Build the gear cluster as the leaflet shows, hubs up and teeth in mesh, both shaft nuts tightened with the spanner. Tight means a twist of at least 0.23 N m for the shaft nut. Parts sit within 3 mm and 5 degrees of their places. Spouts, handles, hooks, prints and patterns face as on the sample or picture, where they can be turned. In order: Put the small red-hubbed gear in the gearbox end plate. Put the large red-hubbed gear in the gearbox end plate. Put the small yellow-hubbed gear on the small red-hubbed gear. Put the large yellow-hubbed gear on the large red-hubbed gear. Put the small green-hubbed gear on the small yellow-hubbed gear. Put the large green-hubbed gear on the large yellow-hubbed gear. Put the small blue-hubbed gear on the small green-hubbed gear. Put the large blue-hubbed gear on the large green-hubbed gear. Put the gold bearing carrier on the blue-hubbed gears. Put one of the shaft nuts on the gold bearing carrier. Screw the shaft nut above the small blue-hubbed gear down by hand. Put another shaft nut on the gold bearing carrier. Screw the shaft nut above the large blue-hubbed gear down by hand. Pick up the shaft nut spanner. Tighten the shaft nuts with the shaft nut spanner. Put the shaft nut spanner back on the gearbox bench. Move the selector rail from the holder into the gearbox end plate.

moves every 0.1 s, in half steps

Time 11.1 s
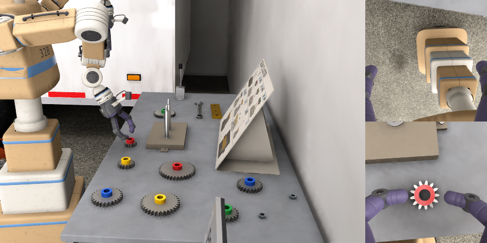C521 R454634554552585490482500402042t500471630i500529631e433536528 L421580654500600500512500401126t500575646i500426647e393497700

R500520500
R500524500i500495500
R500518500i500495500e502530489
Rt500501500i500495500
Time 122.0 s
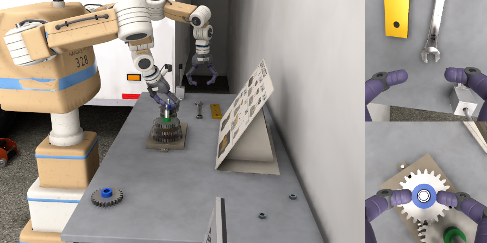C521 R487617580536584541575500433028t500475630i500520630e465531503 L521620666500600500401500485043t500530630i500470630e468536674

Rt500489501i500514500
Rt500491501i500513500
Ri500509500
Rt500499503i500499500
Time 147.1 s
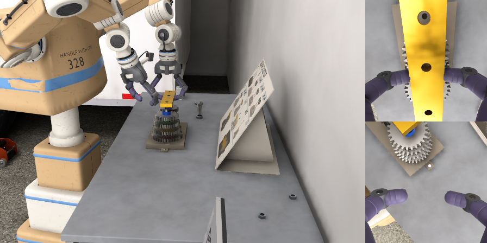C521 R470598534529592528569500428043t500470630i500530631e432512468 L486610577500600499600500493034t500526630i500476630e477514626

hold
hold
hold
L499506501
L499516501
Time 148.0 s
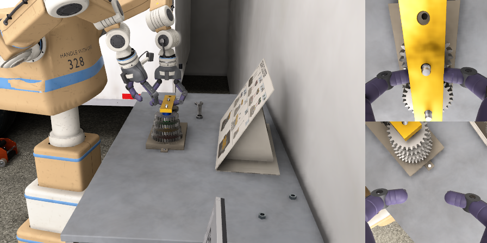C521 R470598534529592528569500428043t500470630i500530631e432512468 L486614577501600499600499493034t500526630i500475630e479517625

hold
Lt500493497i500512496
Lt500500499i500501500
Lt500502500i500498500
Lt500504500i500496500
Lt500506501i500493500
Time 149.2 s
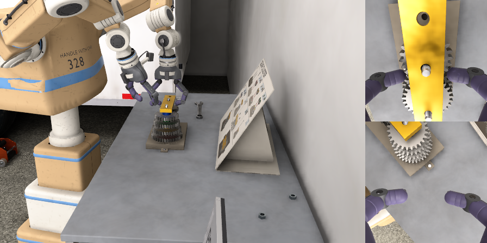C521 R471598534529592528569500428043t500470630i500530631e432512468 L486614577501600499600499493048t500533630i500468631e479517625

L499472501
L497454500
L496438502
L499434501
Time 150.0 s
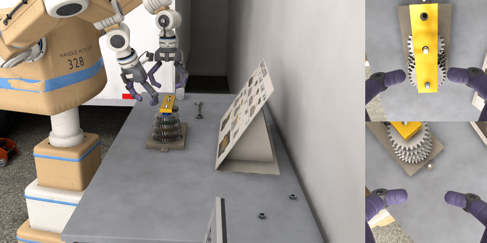C521 R470598534529592528569500428043t500470630i500530631e432512468 L486598577500600499600500493048t500533630i500468631e474508628

hold
hold
hold
B500499502
B500497510
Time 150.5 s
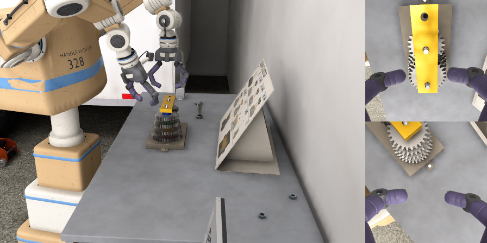C521 R471598535529592528569500428043t500470630i500530631e433512468 L486598577499600499600501493048t500533630i500468631e474508628

B500494522
L497498500 B501491534
B501488545
B501486554
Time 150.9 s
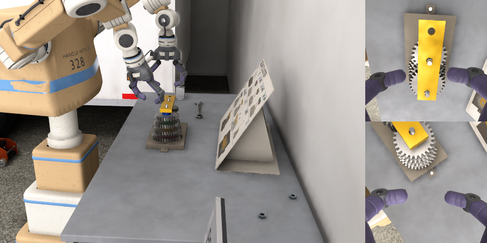C521 R474598539526592531577500436043t500470630i500530631e442512469 L484598583499600499600501504048t500533630i500468631e468508632

B501484562
B501481570
B502480574
B502479578
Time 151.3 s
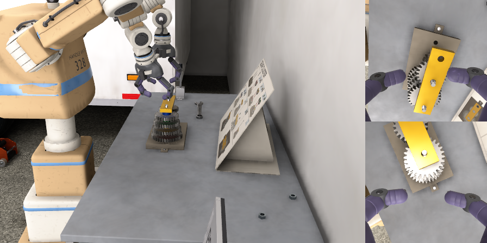C521 R479598549519592535588500453043t500470630i500530631e461512473 L480598594500600499597500525048t500533630i500468631e455508638

B502478581
B502478581
B502479580
B502481574
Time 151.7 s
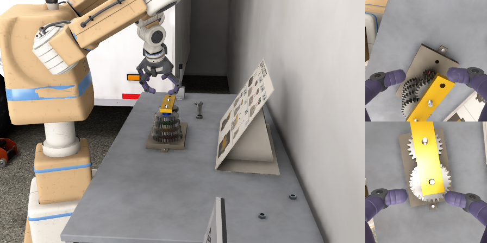C521 R482598561510592539597500475043t500470630i500530631e482512483 L472598605500600499588500547048t500533630i500468631e437508642

B501482569
B501483562
B501485552
B501488544
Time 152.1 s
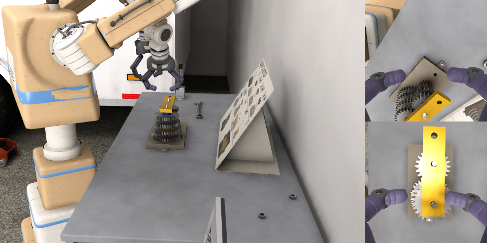C521 R482598570503592540600500492043t500470630i500530631e496512494 L465598611500600499579500561048t500533630i500468630e423508642

B500491534
B500494522
B500497510
hold
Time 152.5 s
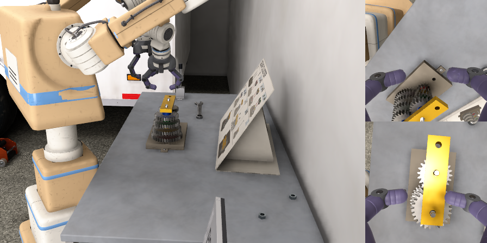C521 R481598573501592540600500498043t500470630i500530631e501512499 L462598613500600499576500565048t500533630i500468630e418508642

hold
R500498494500506500500t500506500i500495500
R504500487499512499500
R508502474497524500500t500505500i500495500
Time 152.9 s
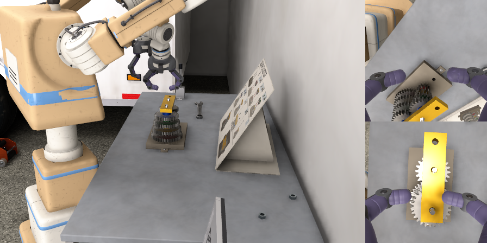C521 R482598571503592539600500492034t500475630i500526631e501512498 L462598613500600499576501565048t500533630i500468630e418508642

R513504463496536502500t500503500i500495500
R521506448493552502500
R526508437493562502500t500501499i500495498
R528508430492568503500t500501500i500499500e488482492
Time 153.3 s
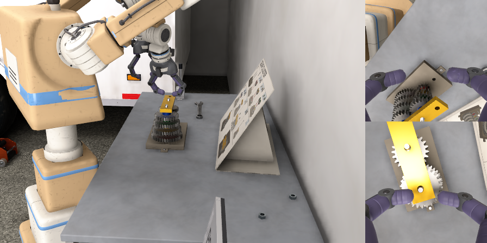C521 R488600559516593532589501455027t500477630i500521630e500510496 L462598613500600499576501565048t500533630i500468631e418508642

R528508430492570503500t500501499i500495498
R529508431493570504500t500500501i500501501
R529510431493570507500i500502501
R528510430493570507500
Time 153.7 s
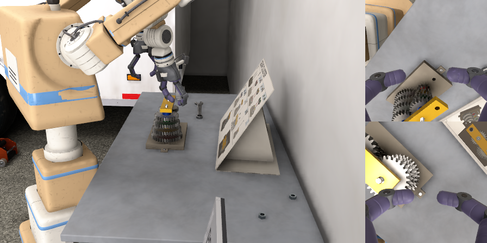C521 R495603544524596517555501417027t500477630i500521630e499507493 L462598613500600499576501565048t500533630i500468631e418508642

R528510430495570506500e499500480
R529508431496570507500t500500499e501502473
R529508431496570507500
R529508431497570509500
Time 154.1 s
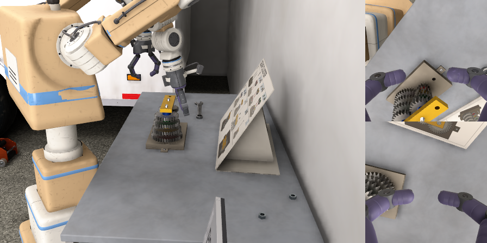C521 R501605529523597502508500400028t500477630i500522631e500508486 L462598613500600499576500565048t500533630i500468631e418508642

R528510430499570507500
R530510430500570508500
R529508431502568507500
R530508433502568507500e498524443
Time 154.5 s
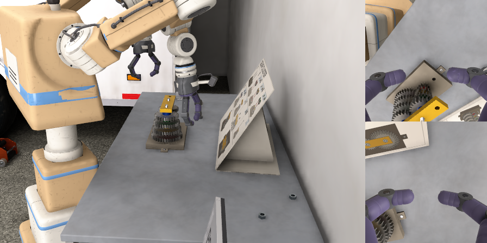C521 R508608514516599493458501409028t500477630i500522631e501513474 L462598613500600499576501565048t500533630i500468631e418508642

R532510434502570507500e497524445
R535510437503570506500e495528444
R536510435504570504500e493532444
R538512434506570503500e490534447
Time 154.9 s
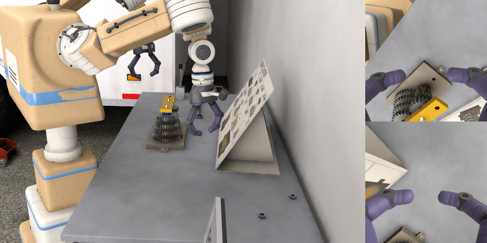C521 R516611500506599491419500441028t500477630i500522631e499520461 L462598613500600499576501565048t500533630i500468631e418508642

R539512438506568503500
R543512439506570503500
R543512442507568501500
R545514446507568498500
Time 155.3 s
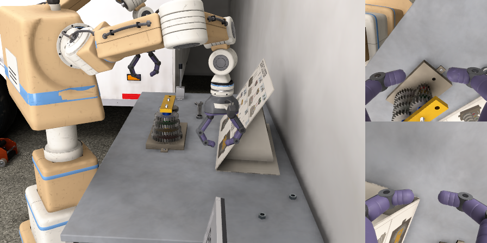C521 R525614487500600495401499489028t500477630i500522631e497527450 L463598613500600499576500565048t500533630i500468631e418508642

R551514449507568498500
R555516453507568498500
R558516459506570497500
R560516466505568494500
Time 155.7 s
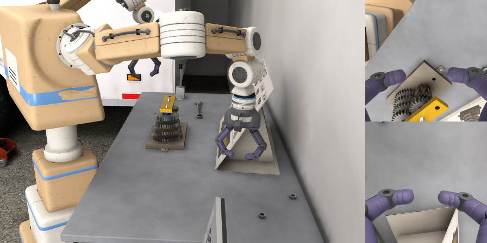C521 R537618478499600501408499538028t500477630i500522631e496532447 L463598613500600499576500565048t500533630i500468631e418508642

R563518471505568494500
R567520478505570494500e522526523
R567520487505568491500e527522533
R566522491504568490500e527524536
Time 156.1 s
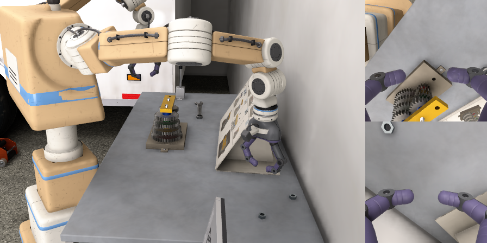C521 R552623473504600504438499578028t500477630i500522631e500536451 L463598613500600499576500565048t500533630i500468631e418508642

R569522494504570490500e530528544
R568526495504570490500
R564530497501568490500
R557536498501566490500
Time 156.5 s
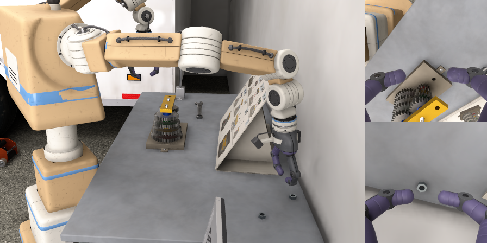C521 R567630472511599502485500599028t500477630i500522631e506542461 L463598613500600499576500565048t500533630i500468631e418508642

R545542499501558490500
R527540501500540492500
R511530502498522496500
R501516501
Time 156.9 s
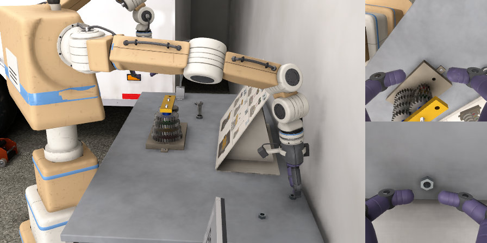C521 R573638471515599498510500599028t500477630i500522631e509550470 L462598613500600499576500565048t500533630i500468630e418508642

hold
R494496503501500499500
hold
hold
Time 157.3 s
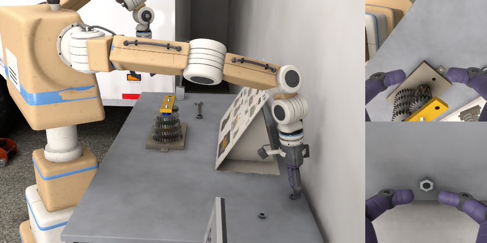C521 R573638472515599499511500599028t500477630i500522631e509551470 L462598613500600499576500565048t500533630i500468630e418508642

R494496500
hold
R494504500
R494516500
R494522500499498499500
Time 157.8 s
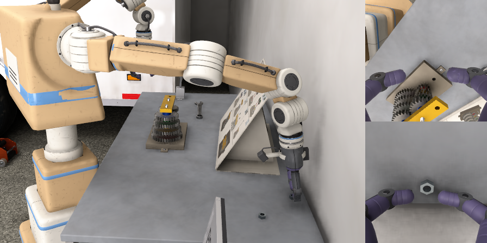C521 R573641471515599499511500599028t500477630i500522631e509552471 L462598613500600499576500565048t500533630i500468630e418508642

R493522502
R493514502
hold
Rt500500501
hold
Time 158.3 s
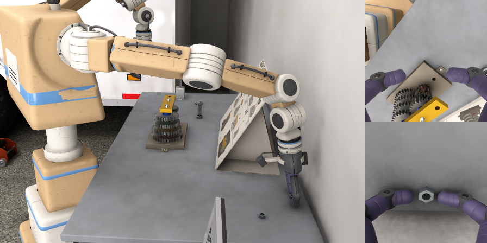C521 R573644471516599498510500600027t500478629i500522630e509554471 L462598613500600499576500565048t500533630i500468631e418508642

hold
Rt500504501i500496501
R494500500
Rt500504501i500496501
Ri500496501
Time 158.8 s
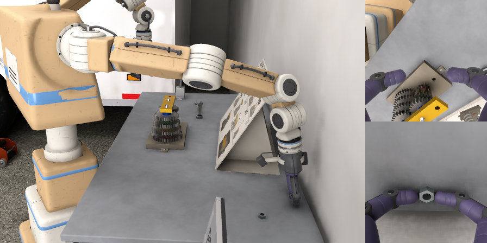C521 R573644471516599498510500600018t500482630i500517630e509554471 L462598613500600499576500565048t500533630i500468631e418508642

Rt500502501i500496501
Rt500502501i500496501
Rt500503501i500499501
Rt500500499i500498499
Rt500502498i500494497
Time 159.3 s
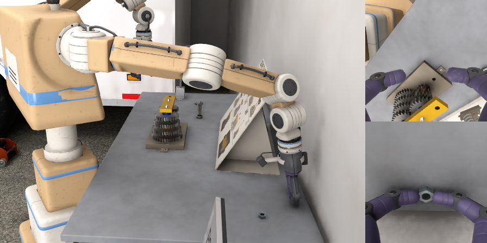C521 R573644471516599498510500600014t500484629i500515630e509554471 L462598613500600499576501565048t500533630i500468631e418508642

Rt500504497i500491495
hold
Rt500505499i500491497
hold
hold
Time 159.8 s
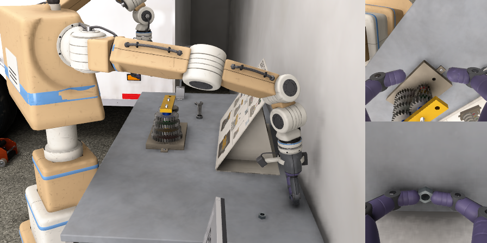C521 R573644471516599498510500600012t500484629i500513629e509554471 L462598613500600499576500565048t500533630i500468631e418508642

hold
R483498501500500506500
R470498502500500511500
R461498504501500517500
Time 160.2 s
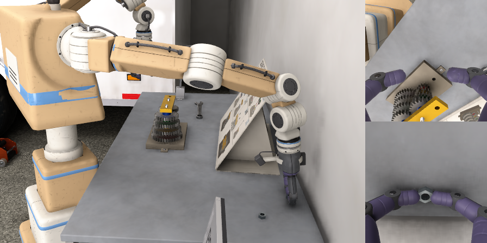C521 R570644472511599499510500600012t500484629i500513629e510554472 L463598613500600499576501565048t500533630i500468631e418508642

R458498504501500517500
R462498503502500516500
R468496502502500513500
R477496504
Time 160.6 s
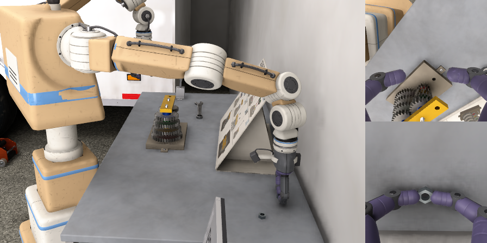C521 R563644472501600500510500600012t500484629i500513630e510555475 L462598613500600499576500565048t500533630i500468631e418508642

hold
hold
hold
R493488499t500503498i500494497
R492478500500498500500t500502499i500497499
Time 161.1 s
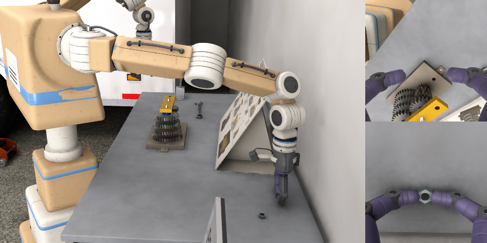C521 R563643472500600500510500600012t500484629i500513630e510554475 L463598613500600499576501565048t500533630i500468631e418508642

R487468505500488500500
R479464511500476500500
R469460518500462500500
R463458525500452500500
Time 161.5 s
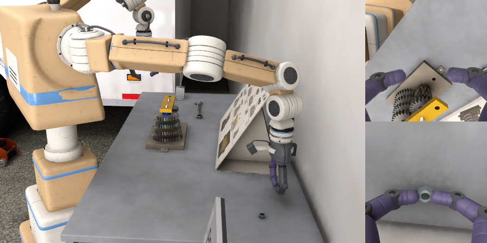C521 R560637474501600500493500600013t500484629i500513630e508548467 L462598613500600499576501565048t500533630i500468631e418508642

R457462531499446501500
R454466534500444503500
R454468534501444501500e488472478
R452468534500444500500
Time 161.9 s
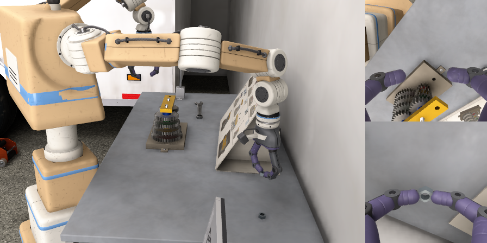C521 R552630481501600500455500589013t500484629i500513630e505541460 L463598613500600499576501565048t500533630i500468631e418508642

R452470534499444501500
R452472534500444503500i500496498
R453474535500444503500t500503499i500495498
R453474533501446501500i500494497
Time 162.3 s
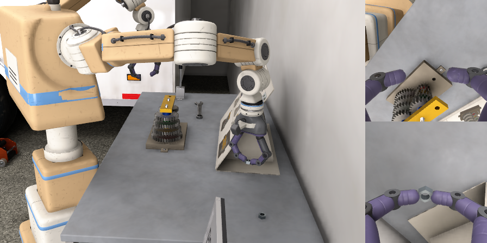C521 R542625488501600499423501563013t500484630i500513630e503538456 L462598613500600499576501565048t500533630i500468631e418508642

R452474534500446500500t500504498i500493496
R453472535500444500500t500505497i500492496
R453474535500444503500t500506497i500492496
R453474535500444503500t500505498e502480513
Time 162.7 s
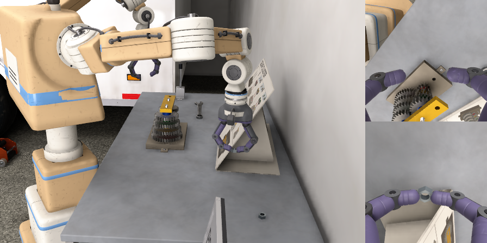C521 R533620495501600500404501527012t500484629i500513630e502535455 L462598613500600499576501565048t500533630i500468631e418508642

R453476535500446500500t500503499i500496498e500476511
R453474535500446500500t500502499i500497498e501470517
R450474536500444503500e501470517
R453476535500444503500i500496498
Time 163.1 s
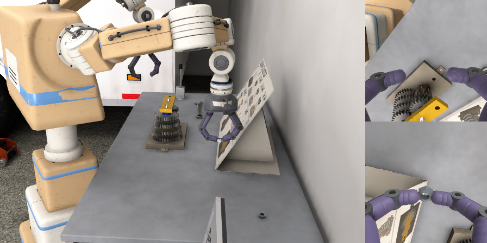C521 R523615502501600499401501488013t500484630i500513630e501529457 L462598613500600499576501565048t500533630i500468631e418508642

R454476537500444500500
R454476537500446500500
R453476538500446503500
R455476540500446503500
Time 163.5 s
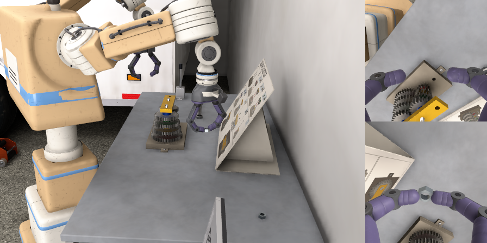C521 R514611510501600499414500449013t500484630i500513630e502525461 L462598613500600499576501565048t500533630i500468631e418508642

R456476541501444501500
R457476542500444500500
R457478542500444500500e503472541
R460478542501446501500e500472541
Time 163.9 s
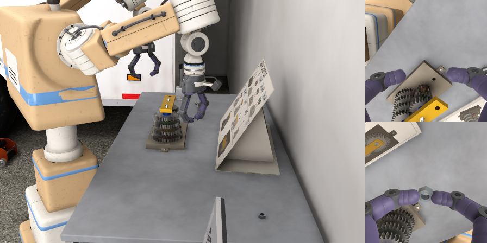C521 R506606519501600499442500419013t500484630i500513630e503520469 L462598613500600499576501565048t500533630i500468631e418508642

R460478542501446501500
R460478545500444500500
R463478548500444500500
R465480549499444501500
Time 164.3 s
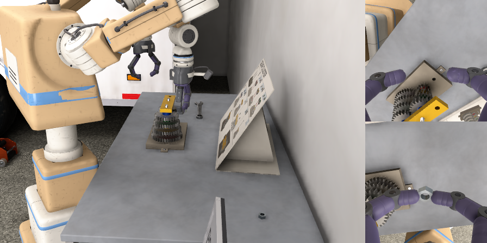C521 R498602528501600499478500402013t500484630i500513630e503515478 L462598613500600499576501565048t500533630i500468631e418508642

R466480551500444503500
R469482550501446501500
R471482552501446501500
R473484555500444500500e488480557
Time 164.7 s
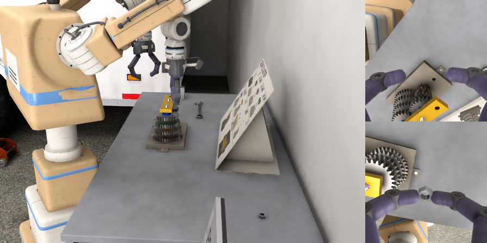C521 R492599539500600499519499402013t500484630i500513630e502511489 L462598613500600499576501565048t500533630i500468630e418508641

R476484557500444500500
R481484559500444500500
R483486559501444501500i500497499
R488490557501446501500t500503498i500496498
